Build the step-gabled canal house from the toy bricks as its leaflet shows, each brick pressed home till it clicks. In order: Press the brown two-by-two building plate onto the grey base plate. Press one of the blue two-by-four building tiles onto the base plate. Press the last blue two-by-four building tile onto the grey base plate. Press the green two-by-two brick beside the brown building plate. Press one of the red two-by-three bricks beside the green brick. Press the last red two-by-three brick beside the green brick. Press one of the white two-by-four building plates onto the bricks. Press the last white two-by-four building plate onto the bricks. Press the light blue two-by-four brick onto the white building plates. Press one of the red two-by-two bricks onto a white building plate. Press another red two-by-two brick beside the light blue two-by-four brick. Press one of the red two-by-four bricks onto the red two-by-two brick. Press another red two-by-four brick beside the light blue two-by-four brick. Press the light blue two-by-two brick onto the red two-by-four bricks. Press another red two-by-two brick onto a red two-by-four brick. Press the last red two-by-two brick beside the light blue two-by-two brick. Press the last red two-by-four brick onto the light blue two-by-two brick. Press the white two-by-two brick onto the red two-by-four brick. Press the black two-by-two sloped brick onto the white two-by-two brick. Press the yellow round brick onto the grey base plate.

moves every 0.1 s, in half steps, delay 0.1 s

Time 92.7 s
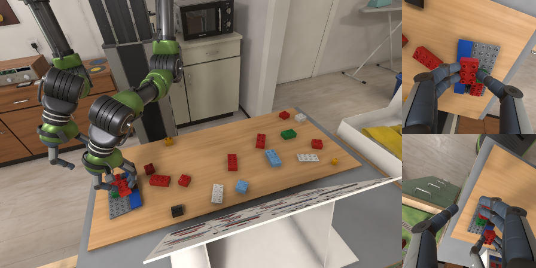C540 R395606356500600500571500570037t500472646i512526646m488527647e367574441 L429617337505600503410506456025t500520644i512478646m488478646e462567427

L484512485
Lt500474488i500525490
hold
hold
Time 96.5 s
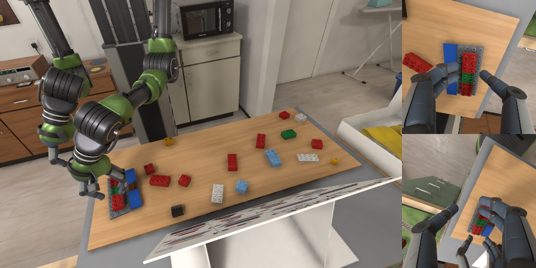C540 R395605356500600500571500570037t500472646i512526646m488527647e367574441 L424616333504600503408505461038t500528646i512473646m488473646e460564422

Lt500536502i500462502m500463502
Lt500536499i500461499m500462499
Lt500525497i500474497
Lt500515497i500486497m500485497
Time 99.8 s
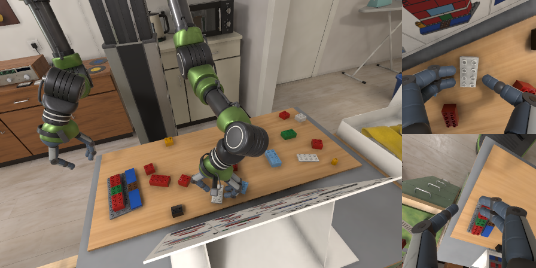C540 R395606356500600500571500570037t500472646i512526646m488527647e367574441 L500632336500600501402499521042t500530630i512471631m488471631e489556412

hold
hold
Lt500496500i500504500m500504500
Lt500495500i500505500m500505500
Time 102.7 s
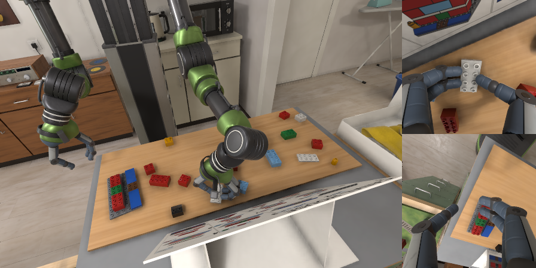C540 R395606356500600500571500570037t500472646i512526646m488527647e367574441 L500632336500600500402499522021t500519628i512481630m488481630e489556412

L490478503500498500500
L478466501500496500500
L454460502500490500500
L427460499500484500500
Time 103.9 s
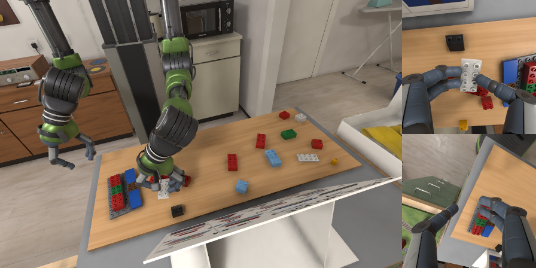C540 R395606356500600500571500570037t500472646i512526646m488527647e367574441 L459620335499600500401499489021t500519629i512481630m488481630e474565423

L373496500497470502500
L376498500498470504500
R500498503 L387502499500474503500
L403506500500476503500
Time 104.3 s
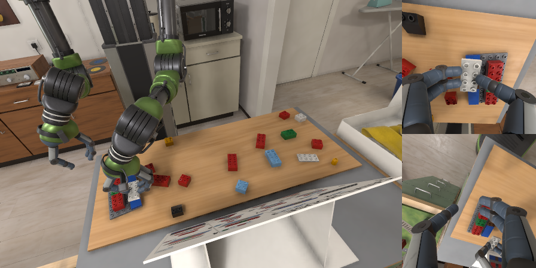C540 R395606356500600500571500570037t500472646i512526646m488527647e367574441 L437620335498600499404497471021t500519629i512481630m488481630e467567426

L427512499498482501500
L453518500498488501500
hold
L491506502
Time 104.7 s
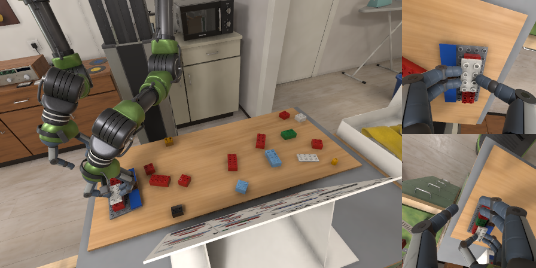C540 R395605356500600500571500570037t500472646i512526646m488527647e367574441 L425623334497600499408497461021t500519629i512481630m488481630e462566426

hold
hold
hold
L501510504
L501520504500498500500
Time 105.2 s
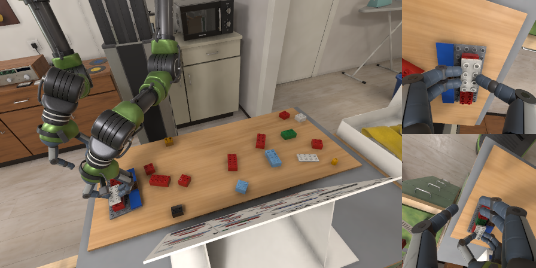C540 R395605356500600500571500570037t500472646i512526646m488527647e367574441 L424623334497600499408497461021t500519629i512481630m488481630e462566426

L501518502
L500508497
L503502498
L506502501
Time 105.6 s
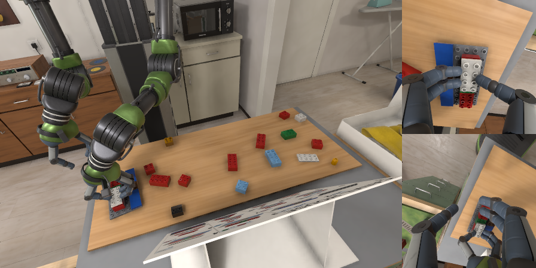C540 R395605356500600500571500570037t500472646i512526646m488527647e367574441 L425625334497600499408497460021t500519629i512481630m488481630e462566426

L502500503
L499500506
L498502504
L500504503t500496499i500503499m500503499
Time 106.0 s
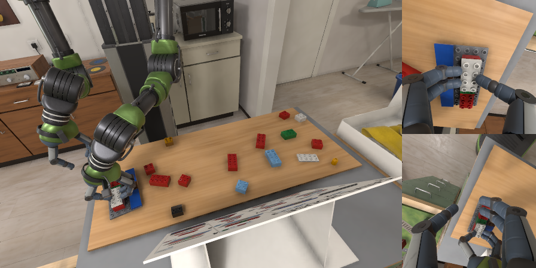C540 R395605356500600500571500570037t500472646i512526646m488527647e367574441 L425625334497600499408497460021t500519629i512481630m488481630e462566426

L500502503t500499500i500501500m500501500
L500500503t500501500i500499500m500499500
Lt500502500i500498500m500498500
L500498503t500504500i500496500m500496500
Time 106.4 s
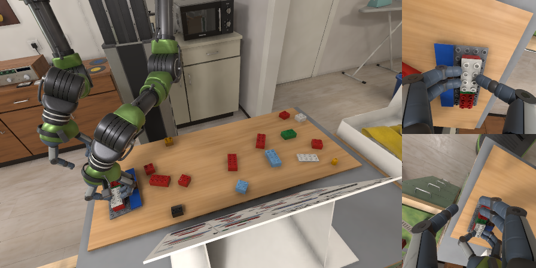C540 R395605356500600500571500570037t500472646i512526646m488527647e367574441 L425625334497600499408497460022t500519629i512481630m488481630e462566426

L497488502502500496500t500505500i500495500m500495500
L495480504504500495500t500497501i500505500m500505500
L495480504t500496501i500505500m500505500
L498488504500500497500
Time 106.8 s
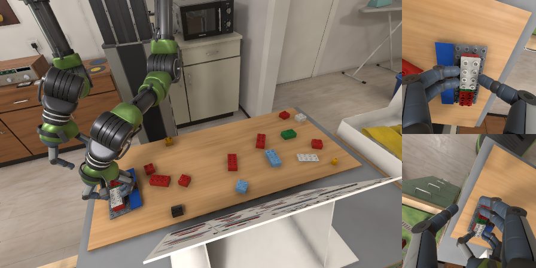C540 R395605356500600500571500570037t500472646i512526646m488527647e367574441 L424623334499600500408499460022t500520629i512481631m488481631e461566425

Lt500499500i500501500m500501500
Lt500497498i500502499m500502499
Lt500497500i500503500m500503500
Lt500498500i500501500m500501500
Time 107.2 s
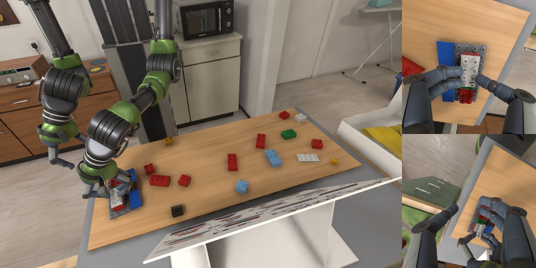C540 R395605356500600500571500570037t500472646i512526646m488527647e367574441 L424623334500600500408500460017t500517629i512483630m488483630e461566426

Lt500497499i500502499m500502499
Lt500499500i500501500m500501500
Lt500498499i500502499m500502499
Lt500500501i500500501m500500501
Lt500501501
L500500503
L500506503
L500514503
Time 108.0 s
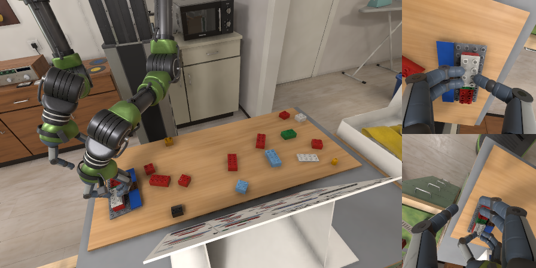C540 R395605356500600500571500570037t500472646i512526646m488527647e367574441 L424623334500600500408500460014t500516629i512485631m488485631e461566426

L500522503
L500526503
L500534503m500500501
L500538503
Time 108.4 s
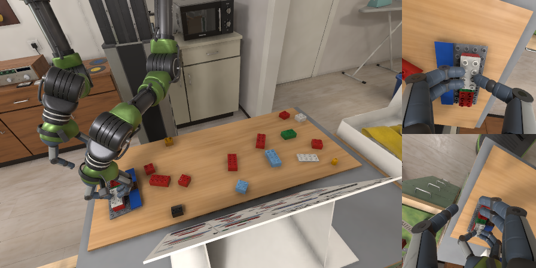C540 R395605357500600500571500570037t500472646i512526646m488527647e367574441 L424625334500600499408499460013t500516629i512485629m488485629e461566425

L500536503m500499503
Lt500499500m500499503
Lt500497499i500500502m500500502
Lt500495498i500502502m500502502
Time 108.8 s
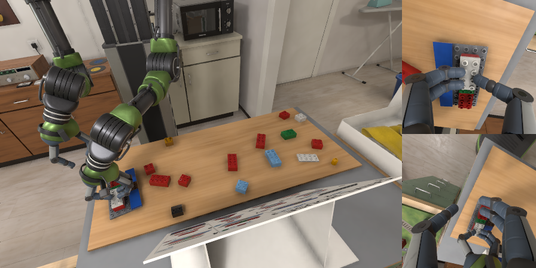C540 R395605357500600500571500570037t500472646i512526646m488527647e367574441 L424626334500600499408499460012t500514628i512486627m488486627e461566425

Lt500497499
L501526504i500501503m500501503
L501512504t500502500i500498503m500498503
L500494503t500509502i500491504m500491504
L500474503t500514502i500487504m500487504
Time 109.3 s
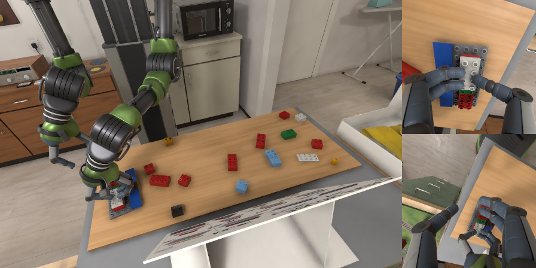C540 R395605357500600500571500570037t500472646i512526646m488527647e367574441 L424626334500600499408499460011t500514627i512486626m488486626e461566425

L500454503t500513502i500485504m500486504
L501442504
L500442507500500500500i500496500
L501460504m500499500
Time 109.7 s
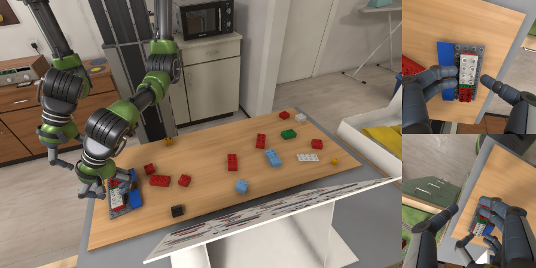C540 R395605356500600500571500570037t500472646i512526646m488527647e367574441 L424619334500600500408500460039t500528630i512472631m488472631e461566426

hold
hold
hold
hold
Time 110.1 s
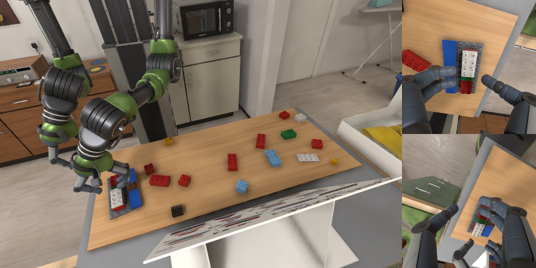C540 R395605356500600500571500570037t500472646i512526646m488527647e367574441 L424615334500600500408500460040t500529630i512472630m488472631e461566425

L501498504
R500488503e502492499 L501488504e500490497
R500472503e502474499 L500472503e500474497
R501454502e500458497 L500454503e499456496
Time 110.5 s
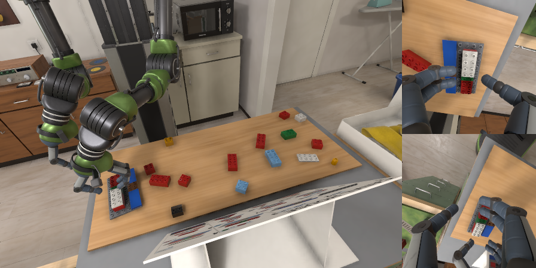C540 R395604356500600500571500570037t500472646i512526646m488527647e367573441 L424614335500600500408500460040t500529630i512472630m488472631e461564425

R501446502e500448497 L500446503e500448497
R501450502e500448500 L500450503e500446497
R500464503e500460500 L501462502e500458497
R500482503
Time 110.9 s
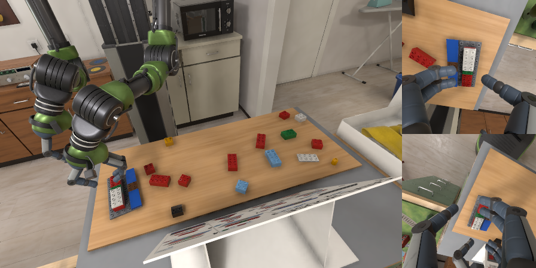C540 R395596356500600500571500570037t500472646i512526646m488527647e367564441 L424606335500600500408500460040t500529630i512472630m488472631e461556425

hold
hold
R495502516 L522500506500496500500
R491508534 L548500514500492500500
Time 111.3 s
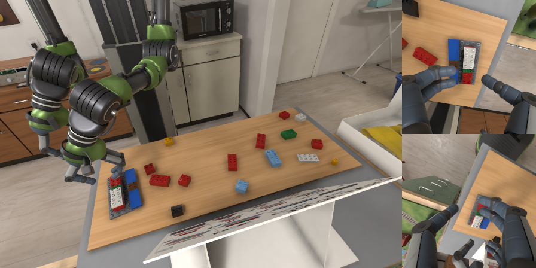C540 R395595356500600500571500570037t500472646i512526646m488527647e367563441 L424604334500600500408500460040t500529630i512472630m488472631e461555425

R485516556500498500500 L581502522500488500500
R483522570 L604502525500484500500
R479530576 L620506528500482500500
R481536572500498500500 L627508530500478500500
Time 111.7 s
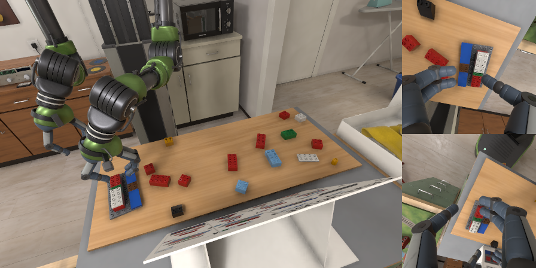C540 R392598366500600500570500571037t500472646i512526646m488527647e361564451 L438605338500600500412500453040t500529630i512472630m488472631e467558432

R483540555 L630508531500476500500
R490536537500498500500 L631508529500476500500
R494526519 L631508529500476497500
L633508531500474497500
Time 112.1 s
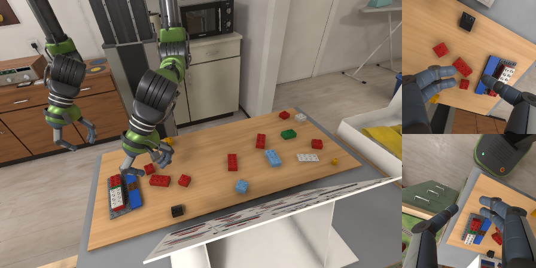C540 R390604374500600500570500572037t500472646i512526646m488527647e356564458 L458606342499600500418499443040t500529630i512472630m488472631e471560438

L633508531500474497500
R500498503 L633508531500472500500
L630508531500472500500
L630510531500472500500
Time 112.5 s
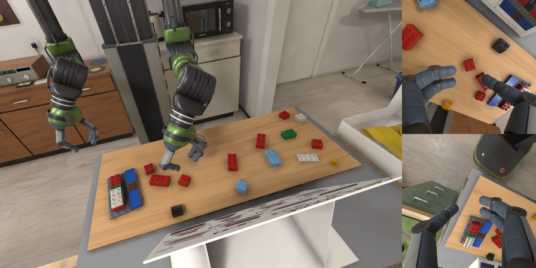C540 R390605375500600500570500572037t500472646i512526646m488527647e355564459 L485608348499600500429499429040t500529630i512472630m488472631e476562444

L630510531500472497500
L631512532500472497500
L630510531500472497500
L630510531500474497500
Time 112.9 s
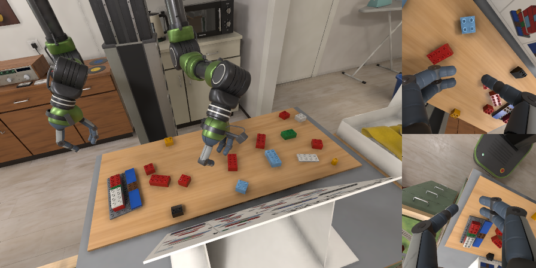C540 R390605375500600500570500572037t500472646i512526646m488527647e356564459 L508610353499600500443499418040t500529630i512472630m488472631e481561445

L631512529500474497500
L631512529499474498500
L630514531500474500500
L630514531500476500500
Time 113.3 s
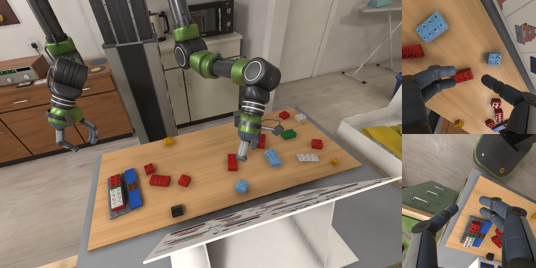C540 R390605375500600500570500572037t500472646i512526646m488527647e356564459 L528612357500600500455500411040t500529630i512472630m488472631e486560443

L628516532502478499500
L630518531500478497500
L630520531500478497500
L627522530499480498500
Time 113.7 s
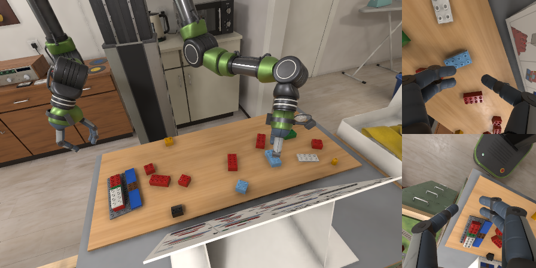C540 R390605375500600500570500572037t500472646i512526646m488527647e356564459 L554616363499600500470500405040t500529630i512472630m488472631e499556439

L616526528499482498500
L604528525499486498500
L576530518500490497500
L550528513500494497500
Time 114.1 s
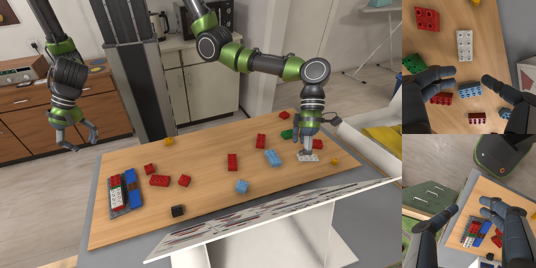C540 R390605375500600500570500572037t500472646i512526646m488527647e356564459 L573620367499600500479499402040t500529630i512472630m488472631e508551436

L523520508
hold
hold
hold
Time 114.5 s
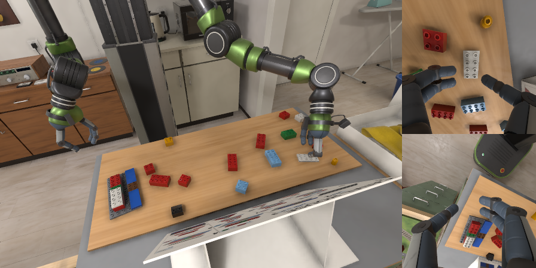C540 R390605375500600500570500572037t500472646i512526646m488527647e356564459 L579625369500600500481500402040t500529630i512472630m488472631e514548434

hold
hold
L500518497500490500500
L500538493500482500500
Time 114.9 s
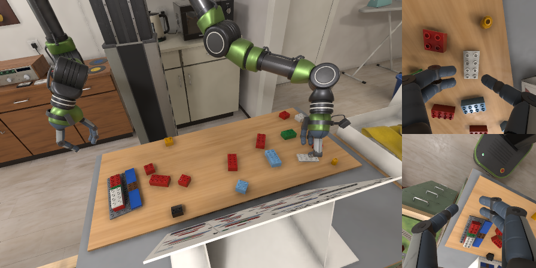C540 R390605375500600500570500572037t500472646i512526646m488527647e356564459 L580625369500600500483500401040t500529630i512472630m488472631e514548434

L500548493500484500500
L498542497
L497526500
hold
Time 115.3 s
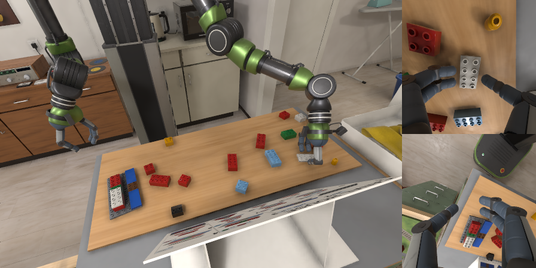C540 R390605375500600500570500572037t500472646i512526646m488527647e356564459 L580633367500600500490500401040t500529630i512472630m488472631e516546432

hold
Lt500496500i500504500m500504500
Lt500495500i500505500m500505500
Lt500495500m500505500
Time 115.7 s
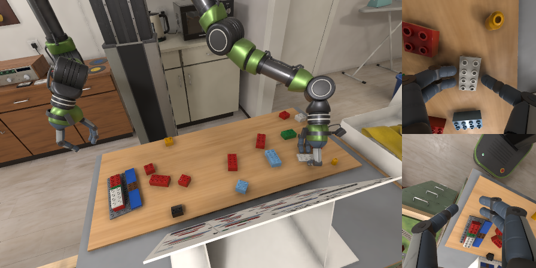C540 R390605375500600500570500572037t500472646i512526646m488527647e355564459 L580633367500600500490500401037t500527630i512473630m488473631e516546432

Lt500495500i500505500m500505500
Lt500495500i500505500m500505500
Lt500495500m500505500
Lt500499500i500500501m500501500
